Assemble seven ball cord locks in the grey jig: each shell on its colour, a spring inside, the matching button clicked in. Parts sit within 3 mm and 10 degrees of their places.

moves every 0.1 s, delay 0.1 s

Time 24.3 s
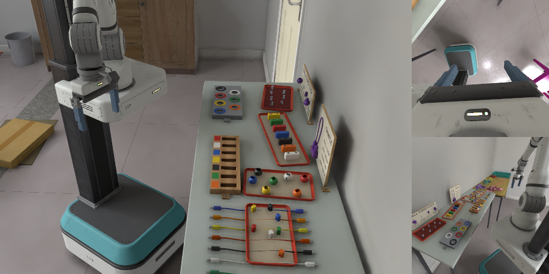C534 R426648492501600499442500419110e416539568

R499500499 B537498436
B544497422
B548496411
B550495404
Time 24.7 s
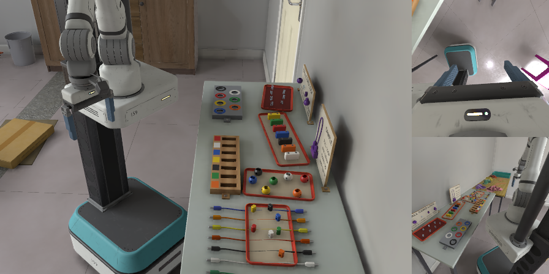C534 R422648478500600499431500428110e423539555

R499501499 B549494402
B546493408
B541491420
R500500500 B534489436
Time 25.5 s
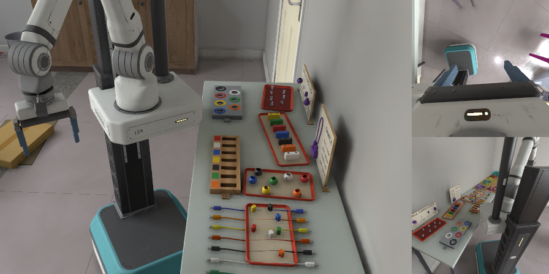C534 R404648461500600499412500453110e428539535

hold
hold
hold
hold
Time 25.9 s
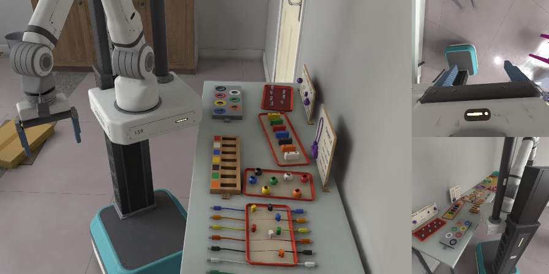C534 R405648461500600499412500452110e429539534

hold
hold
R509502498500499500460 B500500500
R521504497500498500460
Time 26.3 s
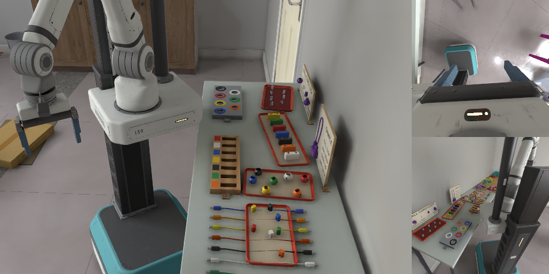C534 R406648461500600499412500452110e429539534

R536506494500496500460
R546508493500495500460
R552509493500494500460
R555511493500494500460
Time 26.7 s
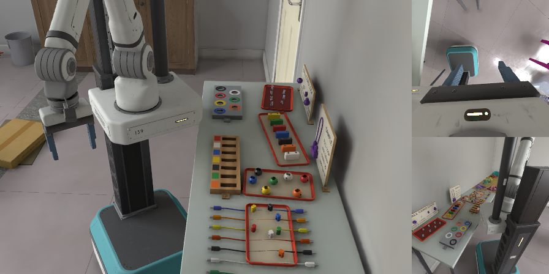C534 R420651459500600499415500447079e432539533

R555510495500494500463
R555510497500494499500
R555510498500494499500
R555510501500495499500
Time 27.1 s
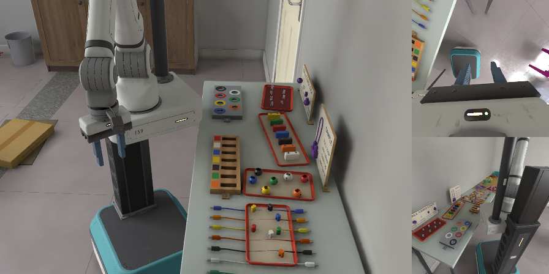C534 R446656457500600500421500439038e441540529

R555510505500495500500
R555510509500494500500
R554510512500494499500
R553510515500494499500
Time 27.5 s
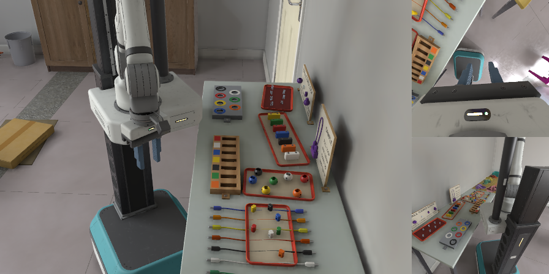C534 R466659460499600500425499434037e447541528

R552510518500494499500
R552510520500494499500
R550510523500494499500
R549510525500494500500
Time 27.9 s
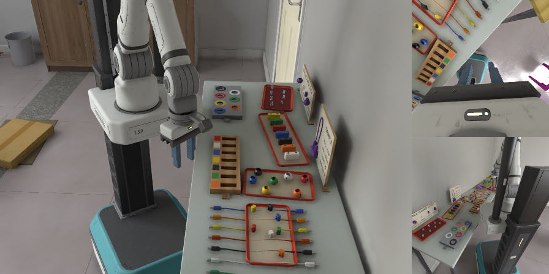C534 R490664469500600500432500427037e458543528

R549510527500494500500
R549509526500494499500
R549509526500495499500
R549509525501495499500
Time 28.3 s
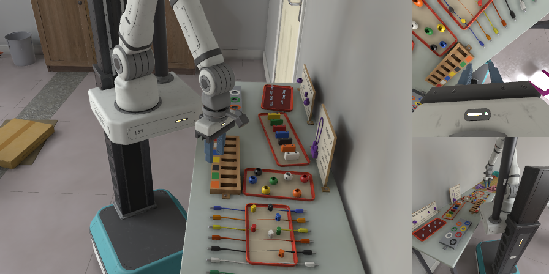C534 R510668480500600499438499422037e468544530

R550509525501494500500
R550509524500494500500
R550508524500494499500
R550508524500494499500
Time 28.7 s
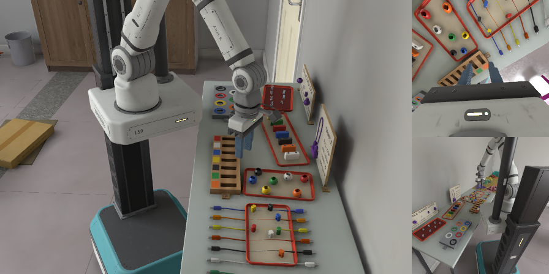C534 R530672491499600500445499417037e480549532

R548508523500494499500
R545508521500495499500
R535506517501496500500
R524504511501497500500
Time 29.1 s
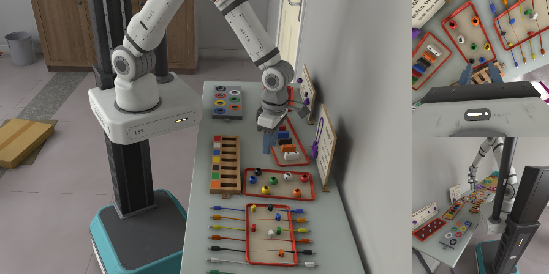C534 R548675499499600500451500413037e490554534

R512502505
R504501502
hold
hold
R499500499
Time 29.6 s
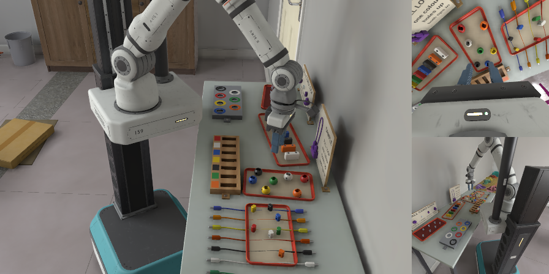C534 R551675501500600500452500412037e492555534

R498500497 B500500502
R497499496500501500500 B500500507
R497499496 B500500513
R497500496500501500500 B500500519
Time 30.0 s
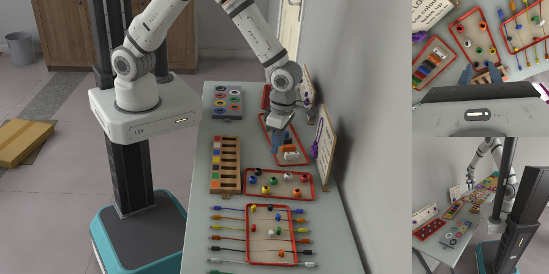C534 R551675500500600500452500412037e492555534

R497500496500501500500 B500500525
R497500494500502500500 B500501529
R496500493500502500500 B501501531
R494500491500502500500 B501501531
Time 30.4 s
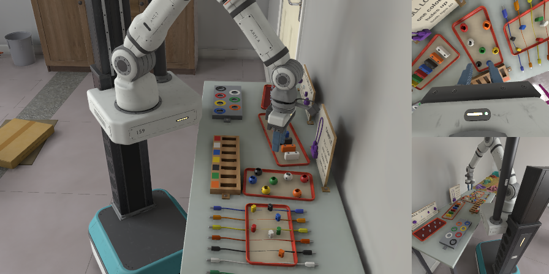C534 R552675503500600500454500411037e493555535

R494501489500503500500 B501502530
R493500488500503500500 B500502527
R493499489499503500500 B500503523
R494500490 B500503518
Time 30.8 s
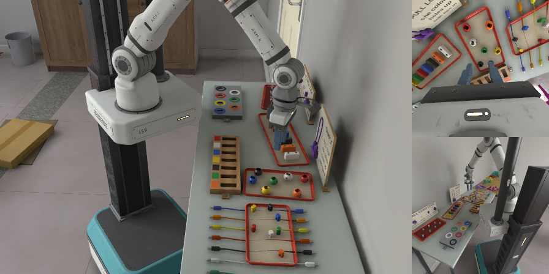C534 R553675504500600500455500411037e494555536

R494500491500502500500
R494500490500503500500
R495500491
R496500494500502500500
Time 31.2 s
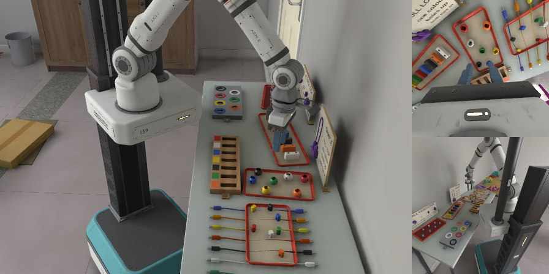C534 R552675502500600500453500412037e493555535

R497500496
hold
R499499499
hold
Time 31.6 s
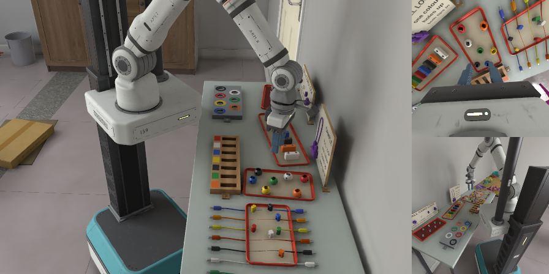C534 R551675501500600500452500412037e493555534

R500500499
hold
R500501500 B500500500
R500506501500502500500
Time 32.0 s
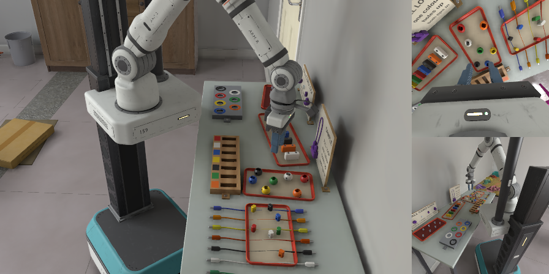C534 R551676501500600500452500412037e492555535

R500515501500504500500
R500528500500506500500
R500537500500508500500
R500540500500509500500
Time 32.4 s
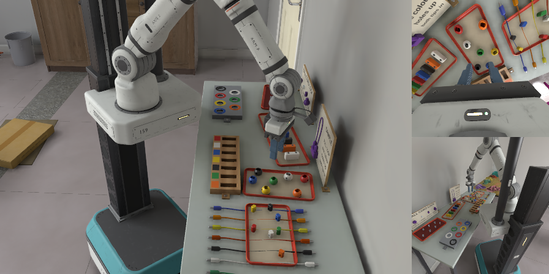C534 R551686501500600500445500416037e497559532

R500538500500509500500
R500530500500507500500
R500520500500505500500
R500510501
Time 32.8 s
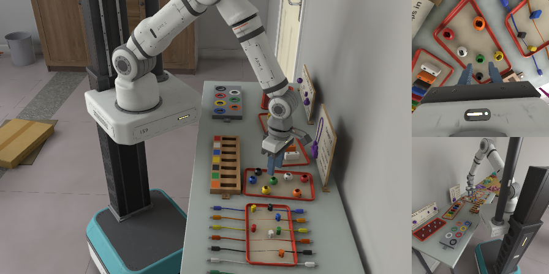C534 R551698501500600500437500423037e504566528

hold
R500500500
hold
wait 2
R500505500
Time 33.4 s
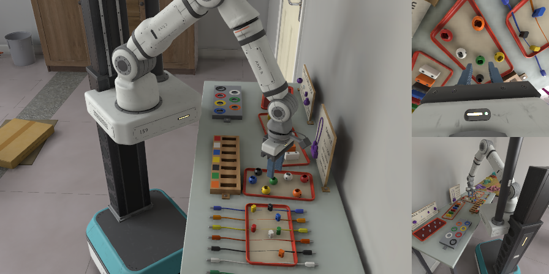C534 R551699501500600500436500423037e504567528

R500510500500501499500
R500513500
R499512500
R499511500
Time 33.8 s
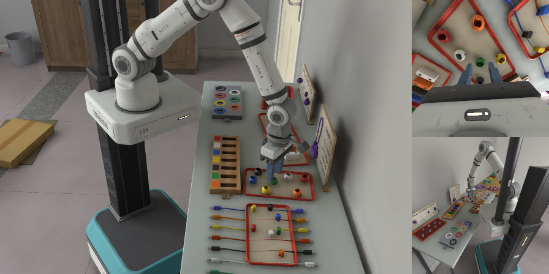C534 R551704501500600500436501423037e506570527

R500509500
R500505500
R500502500
hold
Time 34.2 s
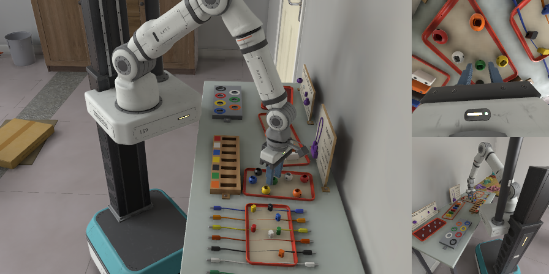C534 R551706501500600500436501423037e507571526

R500500500500500500484
hold
hold
hold
hold
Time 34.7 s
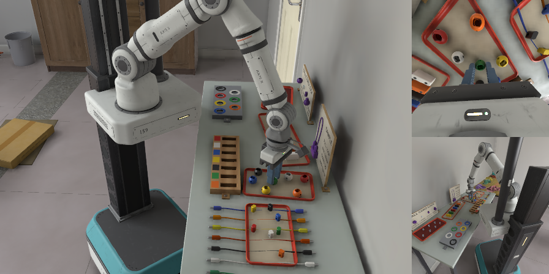C534 R551706501500600500436501423025e507571526

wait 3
R500490500
R500479502500499500500
R498467510499496500500
R496463521500494500500
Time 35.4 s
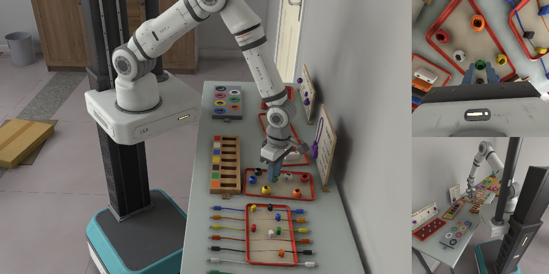C534 R551702501501600500436501423025e505569527

R494470536500493500500
R492482547500493501500
R492493554500493501500
R491498555500493500500
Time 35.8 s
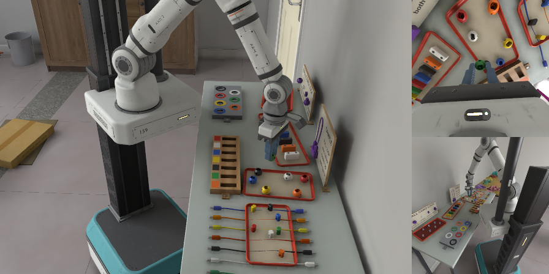C534 R548690517500600499445500417025e499557541

R490500555501493500500
R491500555501492500500
R491500556501492500500
R490500556500493500500
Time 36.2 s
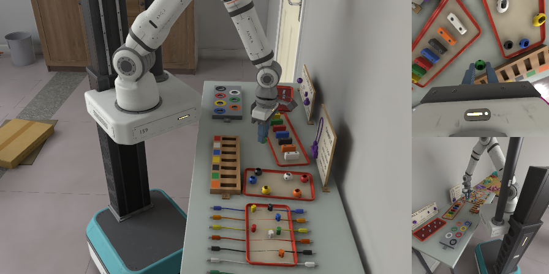C534 R544690540500600499454500411025e497553553

R491499555500493500500
R491500555501493500500
R491500556501493500500
R491500556501492500500
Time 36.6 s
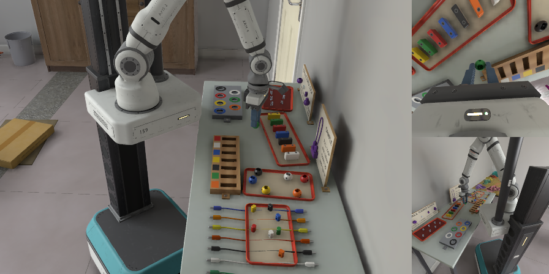C534 R540690563500600499463500407025e495551566

R491500555500492500500
R491500555501493500500
R491500556501493500500
R490500556501493500500
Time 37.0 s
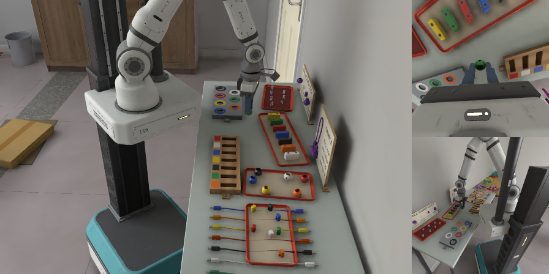C534 R536690586501600500473500404025e493550579

R490500556500493500500
R491500555500493500500
R491501555501492501500
R491502555501492501500
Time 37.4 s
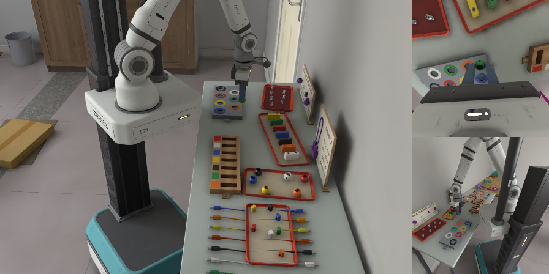C534 R532690606501600499482499402025e491551588

R492507553501493500500
R492512546500494500500
R495518528501495500500
R499519511501496500500
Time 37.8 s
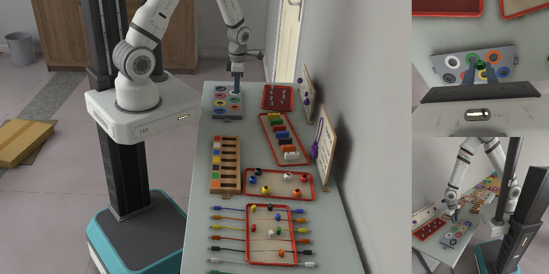C534 R528694629500600499494499400025e491557603

R501513500
hold
hold
hold
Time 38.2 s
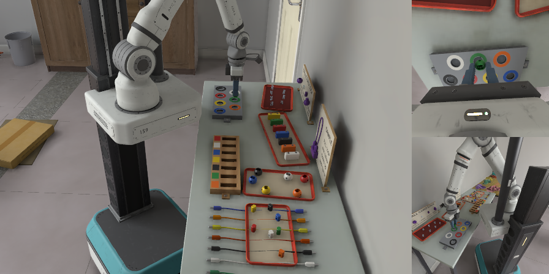C534 R528698630500600500496500400025e493559604

R500500500
hold
R500504502
R499512504
R499516505
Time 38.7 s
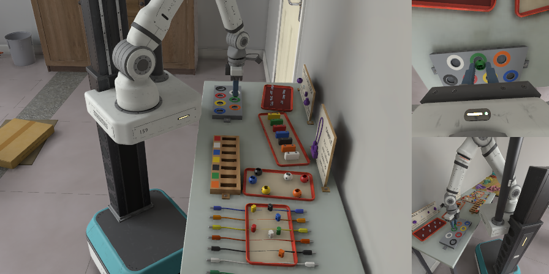C534 R528699630500600500496500400025e493559605

R499516503
R500510501500500500511
hold
hold
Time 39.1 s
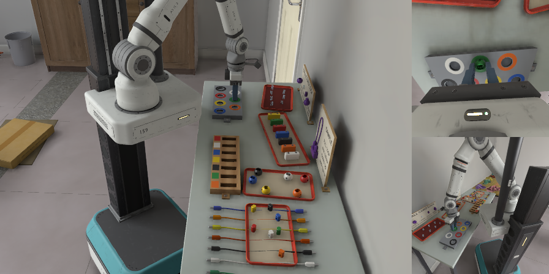C534 R527704632500600500496500400025e496563608

R500502500
hold
hold
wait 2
R500490500
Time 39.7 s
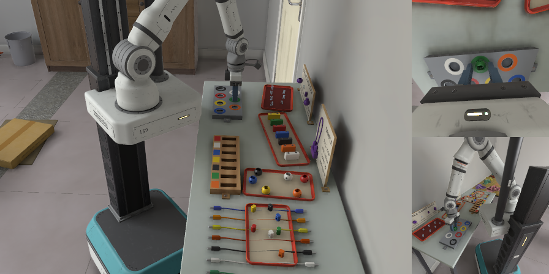C534 R527705632500600500496500400036e496563608

R500479498500498500500
R501469488500494500500
R503466475500490500500
R505474460500488500500
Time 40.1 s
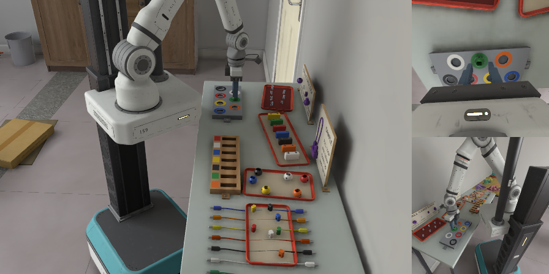C534 R528696628500600500502500400036e491555601

R505486450500488501500
R506495445500488501500
R506498444500488500500
R505500443500487500500
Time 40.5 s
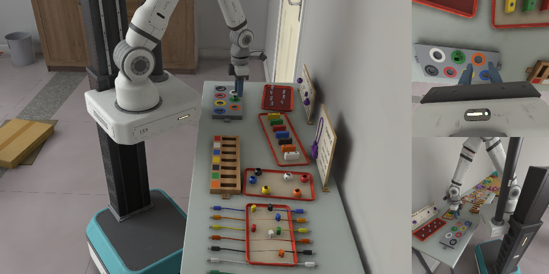C534 R530690611500600500517500401036e490551590

R506500443499487500500
R506500444499487500500
R506500444499488500500
R505500443500488500500
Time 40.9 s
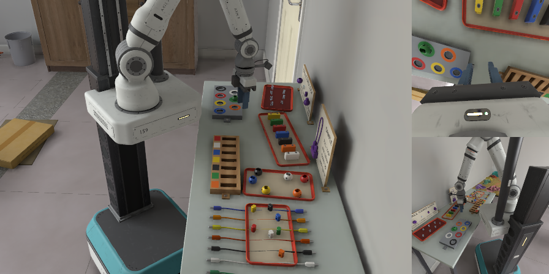C534 R533690585500600500537500407036e492549574

R506501443500487500500
R506500443499487500500
R506500444499487500500
R506500444499488500500
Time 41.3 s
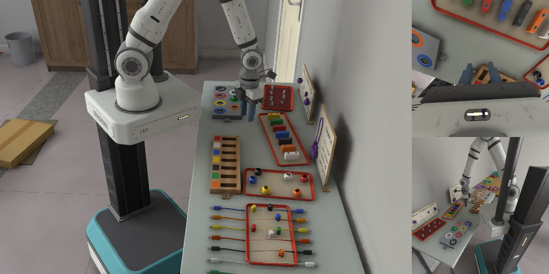C534 R535690564500600501551501414036e493549564

R506501443500488500500
R506501443500487500500
R506501443499487500500
R507501443499487500500
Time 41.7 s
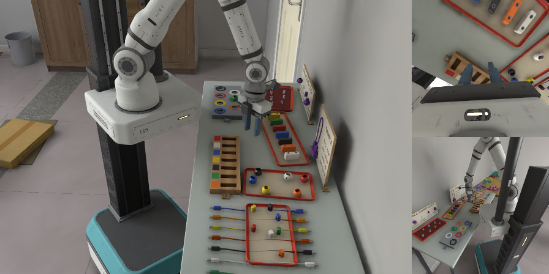C534 R537690541500600501566501425036e494551551

R506503444499488500500
R506510449499488500500
R504517457499489500500
R503521474500491500500
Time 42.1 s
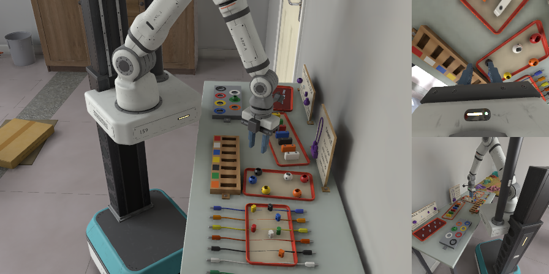C534 R540693516500600500579500439036e497557536

R501520490500494499500
R500513499
R500505501499499500500
hold
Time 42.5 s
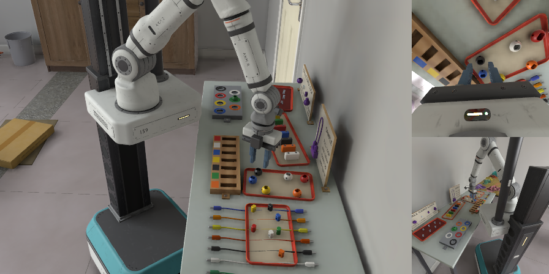C534 R541700512500600500584500445036e500561533

hold
R500505501
R499510500
R499513500
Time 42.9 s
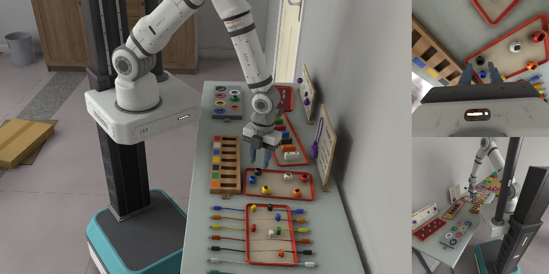C534 R541700512500600500584500445036e501562533

R500513500
R500511500
R500510500
R500506500
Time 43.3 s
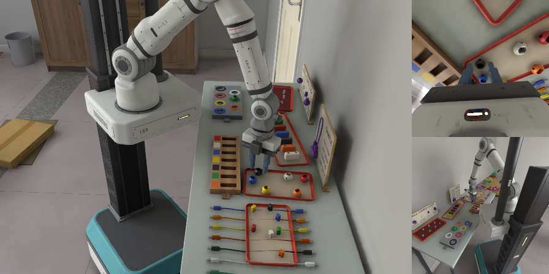C534 R541706512500600500584500445036e504566531

hold
hold
R499500500500500500485
hold
